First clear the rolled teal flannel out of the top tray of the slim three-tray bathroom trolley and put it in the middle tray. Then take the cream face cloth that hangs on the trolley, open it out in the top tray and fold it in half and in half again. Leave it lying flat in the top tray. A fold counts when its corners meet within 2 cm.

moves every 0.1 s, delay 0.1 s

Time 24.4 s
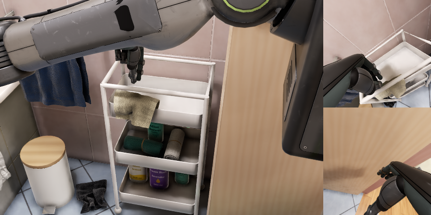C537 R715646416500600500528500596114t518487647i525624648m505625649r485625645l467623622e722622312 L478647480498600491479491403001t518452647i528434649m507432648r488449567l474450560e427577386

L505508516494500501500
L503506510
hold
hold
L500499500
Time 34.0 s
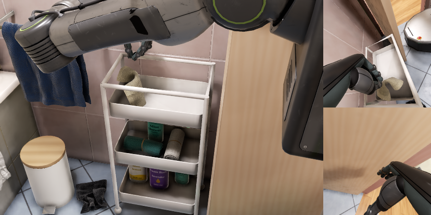C537 R715646416500600500528500596114t518487647i525624648m505625649r485625645l467623622e722622312 L476638498479598503403480486000t518451647i528440648m507434649r488449566l474450561e440585417

L502509504501522503500
L503510501501519503500
L503509499502515502500
L502505499501509502500
hold
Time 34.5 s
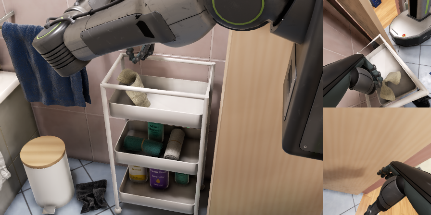C537 R715646416500600500528500596114t518487647i525624648m505625649r485625645l467623622e722622312 L477642500477597512404476516000t519451647i528440648m507434649r488449566l474450561e446591422

hold
hold
hold
hold
hold
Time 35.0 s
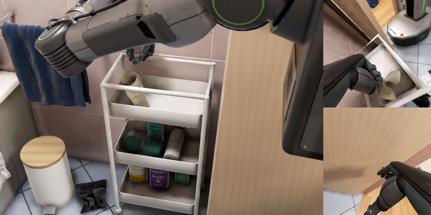C537 R715646416500600500528500596114t518487647i525624648m505625649r485625645l467623622e722622312 L477642500477596513405475518000t519451647i528440648m507434649r488449566l474450561e447592423

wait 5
L509502496501503500500
L518506494502506500500
L529513491502508500500
L535517490502507500500
L539522489502505501500
L539524490502503502500
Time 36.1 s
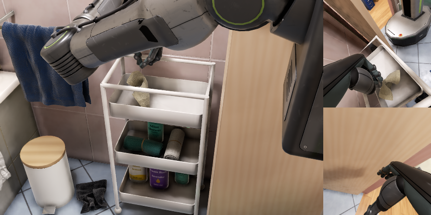C537 R715646416500600500528500596114t518487647i525624648m505625649r485625645l467623622e722622312 L485646498478596516406474524000t519451647i528440648m507434649r488449566l474450561e450597422

L538526491
L537528491
L535530492500500499500
L533532492498500497500
L531533493497500495500
